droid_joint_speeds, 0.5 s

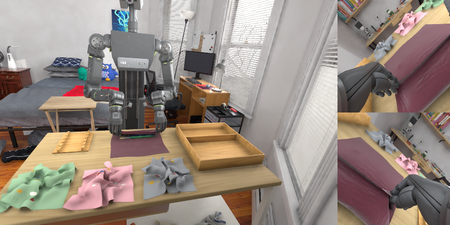R joints 1 12 -30 109 -8 -73 34, 443 -95 38, -2 -1 -100, 100 0 -2, 0, tips 13 41 103, 18 44 106, 3 38 105, -10 38 102, -24 39 92. L joints -1 15 -27 111 -6 -72 32, 437 118 38, -2 0 -100, -100 0 2, 0, tips 13 -43 103, 20 -46 107, 3 -37 104, -11 -38 102, -23 -40 92. Torso joints 821. Base. Camera 1273 -71 499, -89 26 -37, 25 96 8

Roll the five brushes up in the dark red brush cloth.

[0.05, -0.02, 0.01, -0.06, 0.04, -0.04, -0.03, 1.00, 0.000, 0.000, 0.000, 0.000, 0.000, 0.000, 0.000, 0.000, 0.000, 0.000, 0.000, 0.000, 0.000, 0.000, 0.000, 0.05, -0.02, 0.01, -0.06, 0.05, -0.03, -0.02, 1.00, 0.000, 0.000, 0.000, 0.000, 0.000, 0.000, 0.000, 0.000, 0.000, 0.000, 0.000, 0.000, 0.000, 0.000, 0.000, 0.000, 0.000, 0.000, 0.000]
